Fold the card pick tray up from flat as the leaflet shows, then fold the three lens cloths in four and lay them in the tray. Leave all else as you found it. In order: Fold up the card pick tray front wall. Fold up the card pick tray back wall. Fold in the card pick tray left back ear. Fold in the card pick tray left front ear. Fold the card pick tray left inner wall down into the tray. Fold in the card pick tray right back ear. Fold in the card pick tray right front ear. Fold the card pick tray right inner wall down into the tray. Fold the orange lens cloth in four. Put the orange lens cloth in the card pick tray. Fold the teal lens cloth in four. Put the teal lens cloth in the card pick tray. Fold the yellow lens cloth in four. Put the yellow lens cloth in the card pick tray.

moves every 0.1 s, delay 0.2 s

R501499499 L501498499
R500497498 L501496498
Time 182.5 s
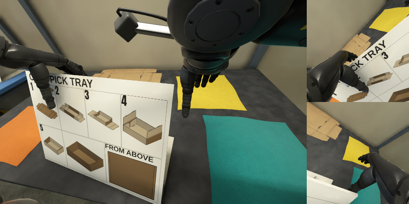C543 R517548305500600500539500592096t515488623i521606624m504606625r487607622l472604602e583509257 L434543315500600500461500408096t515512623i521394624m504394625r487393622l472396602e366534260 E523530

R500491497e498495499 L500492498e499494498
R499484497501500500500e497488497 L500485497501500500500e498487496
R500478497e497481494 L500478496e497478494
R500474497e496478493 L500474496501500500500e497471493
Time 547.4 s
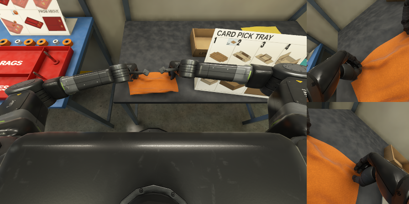C567 R525639354494600503491496600012t515528625i521557625m504554626r487554622l472558609e603575300 L472640350507600505500505400000t517455622i523442626m505447624r487450621l473449610e394587294 E500566

Rt500508499i500494499l500494500
Rt500503499i500494499
Rt501512497i499496498m500497498
Rt503527490i498489495m501493496
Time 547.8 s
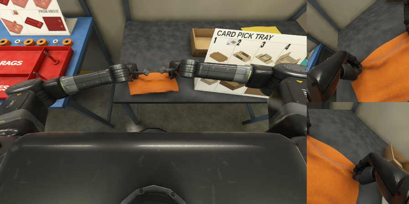C567 R525639354494600503491496600002t515532625i522551626m504547626r487548622l472551610e603575300 L472640350507600505500505400000t517455622i523442626m505447624r487450621l473449610e394587294 E500566

Rt505540480i498482490m501490493
Rt506542477i498479489m501488493
hold
Rt506540477i498478489
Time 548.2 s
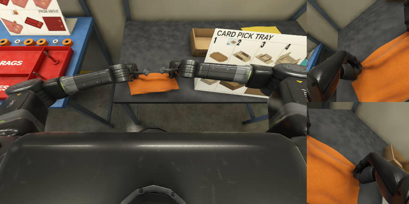C567 R525640354494600503491496600000t515537624i520550625m505547625r487547622l472549609e603575300 L472640350507600505500505400000t517455622i523442626m505447624r487450621l473449610e394587294 E500566

Rt506540476i498477488
R501504499
Ri497477488
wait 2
R501497499 L500494498
R501489497t506540477 L500487497
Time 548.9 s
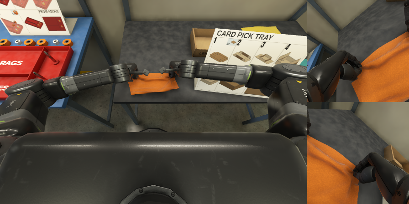C567 R525640354494600504491496599000t515539624i521549625m504547625r487547622l472549609e603575300 L472640350507600505500505400000t517455622i523442626m505447624r487450621l473449610e394587294 E500566

R501479495499500500500 L500478496
R501471491 L500472493
R501467485 L500467488
R501467482 L500467486
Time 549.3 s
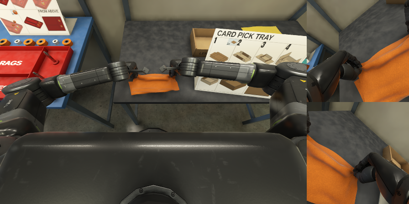C567 R525635352494600502491497600000t515540623i522550625m504547626r487547622l472549609e604573300 L472635349507600505500505400000t517455622i523442626m505447624r487450621l473449610e394585293 E500566

R500478486e505488500 L500477490
R500489494
hold
hold
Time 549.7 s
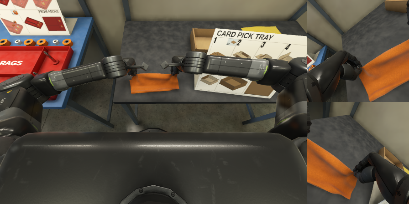C567 R525625347494600503491497600000t515540623i522550625m504547626r487547622l472549609e607569299 L472624345507600505500505400000t517455622i523442626m505447624r487450621l473449610e392582295 E500566

L500499499
R500499499
hold
hold
hold
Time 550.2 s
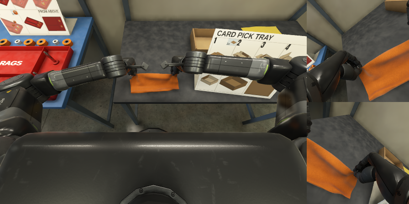C567 R525625347494600502491497600000t515540623i522550625m504547626r487547622l472549609e607568299 L472624345507600505500505400000t517455622i523442626m505447624r487450621l473449610e392582294 E500566

hold
R499511507499501499500 L500511505e502502501
R499523514498501498500 L500524510501500501500e504506500
R499531516498500498500 L500531511
R500528513 L500529508
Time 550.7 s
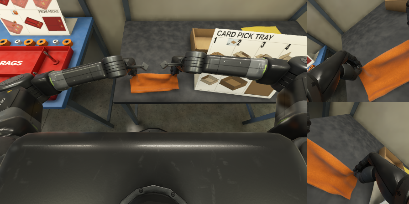C567 R525627349495600501491498600000t515540623i522550625m504547626r487547622l472549609e606568300 L472627346507600505500505400000t517455622i523442626m505447624r487450621l473449610e392582295 E500566

R500522506 L500521505
R500515502t506537479 L500515502
R500508499t504528486i498485492m501494495r500504500l499504500 L500506501
Rt501507496i499502498m500507498r500511500l499511501
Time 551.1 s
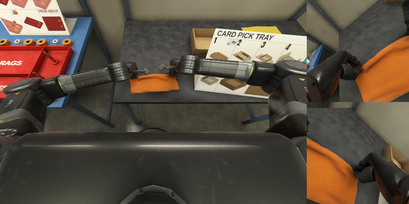C567 R525637353497600500491500600000t515540623i522550626m504547626r487547622l472549609e602573301 L472637349506600505500505400000t517455622i523442626m505447624r487450621l473449610e394586293 E500566

Rt500491501i500513501m500514500r500515501l500517500
Rt501487501i501514500m499514499r501510500l500512500
Rt501485502i500512499m500513500r500508500l501506499 L500499499
Rt500493501i500504499m500505500l501503499
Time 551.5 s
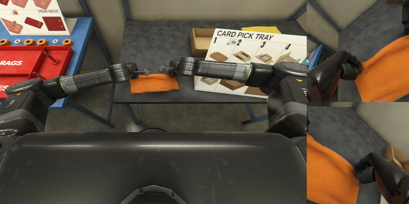C567 R525639353497600500491500600004t515539623i521558626m504557625r487559622l472562610e602574301 L472638350506600506500506400000t517455622i523442626m505447624r487450621l473449610e394586293 E500566

Rt500499501
R500498499t500497501i500502501m500503501r500505500l500506500
Rt500492500i500508501m500508501r500509500l500510500
R500496500m500508500
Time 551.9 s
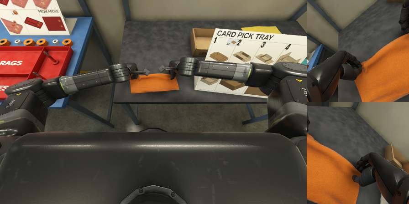C567 R525639353496600500491499600022t515528625i521565625m504565625r487565622l473566609e602574301 L472638350506600506500506400000t517455622i523442626m505447624r487450621l473449610e394586293 E500566

R500493501i500505500l500505500
R500491502
R500493501
R500496500
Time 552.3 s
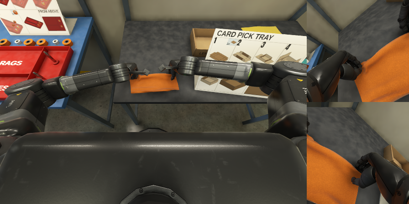C567 R525638354497600500491500600038t515521624i521573626m504573625r487573622l473576609e602574301 L472638350506600506500506400000t517455622i523442626m505447624r487450621l473449610e394586293 E500566

hold
hold
R505487499499497502500t500498500i500502500m500502500r500503500l500502500 L500486497501500500500
R509477499499495503500 L499474495503499500500
R510475498499495503500t500492500i500508500m500507500r500508500l500506500 L499464494504499499500
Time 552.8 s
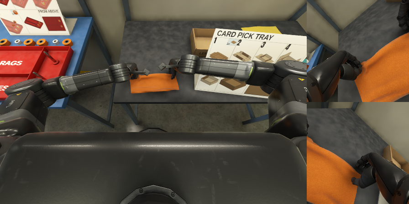C567 R525636354497600500491499600038t515520624i521573626m504574625r487573622l473576609e602573301 L472638350506600506500506400000t517455622i523442626m505447624r487450621l473449610e394586293 E500566

R506484496499496503500t500490500i500510500m500509500r500509500l500508500e511487495 L499464493504500499500e493486503
R504489496i500508500m500508500l500506500 L500458494504502500500e493482505
R504491497500498502500l500503500 L500453494505503500500e493480506
R503490497500498502500l500503500 L501448494505504500500
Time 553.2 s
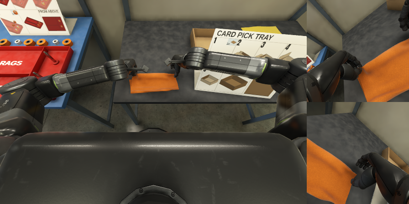C567 R528629354493600498485501599052t515514625i521580626m504580625r487581622l473582609e607568299 L471627348507599510501510400000t517455622i523442626m505447624r487450621l473449610e392583294 E500566

R503491497 L501448494505504500500
R502493498500499501500 L502451495504503500500
L504456497504502500500
L504460499503502500500e502482510
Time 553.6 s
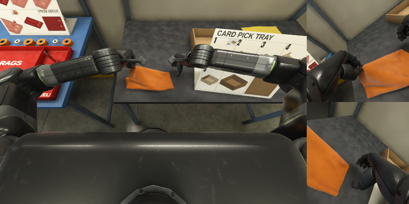C567 R529626353490600498483500599060t515509624i521584626m504584625r487584622l473587609e610566297 L472609346508598516496516401000t517454622i523442626m505447624r487450621l473449610e390575296 E500566

L505461499503502500500e503481511
L504460499503502500500e504480510
L504463498503501500500e506483510
L502474498503501500500m500509496
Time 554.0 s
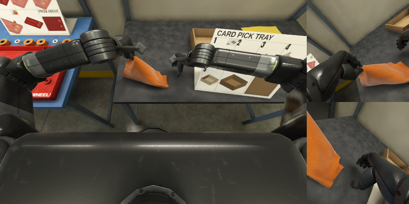C567 R529625353490599498482500598060t515509624i521584626m504584625r487584622l473587609e610565297 L473593346508598520494521402000t517454622i523442626m505448624r487450621l473449610e391569300 E500566

hold
hold
Lt504467480i496526488
hold
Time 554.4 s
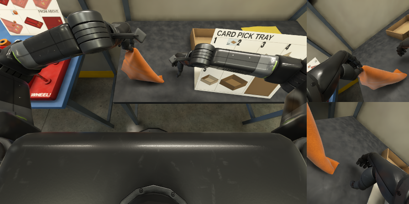C567 R529625353490599498483500598060t515509624i521584626m504584625r487584622l473587609e610566297 L474583346509597524492524403000t517454622i523442626m504449624r487450621l473449610e392564302 E500566

Lr500501500
L500499499
hold
hold
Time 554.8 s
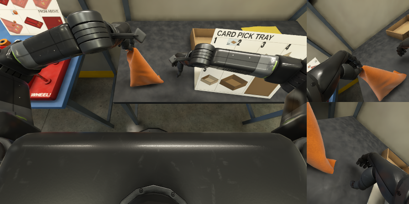C567 R529625353490599498483500598060t515509624i521584626m504584625r487584622l473587609e610566297 L474583346509597524492524403000t517453622i523441626m504449624r487451621l473449610e392564302 E500566

hold
hold
hold
hold
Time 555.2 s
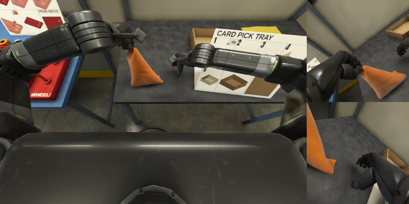C567 R529625353490599498483500598060t515509624i521584626m504584625r487584622l473587609e610566297 L474583346509597524492524403000t517453622i523441627m504449624r487451621l473449610e392564302 E500566

hold
hold
L500499499
hold
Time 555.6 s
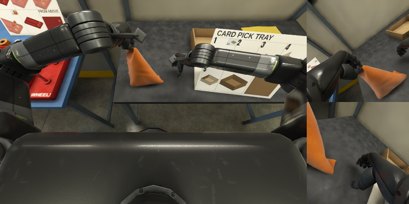C567 R529625353490599498483500598060t515509624i521584626m504584625r487584622l473587609e610566297 L474583346509597524492524403000t517453622i523441627m504449624r487451621l473449610e392564302 E500566

hold
hold
hold
hold
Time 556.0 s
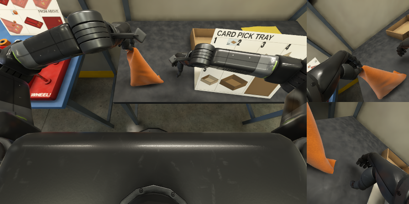C567 R529625353490599498483500598060t515509624i521584626m504584625r487584622l473587609e610566297 L474583346509597524492524403000t517453622i523441627m504449624r487451621l473449610e392564302 E500566

hold
hold
hold
hold
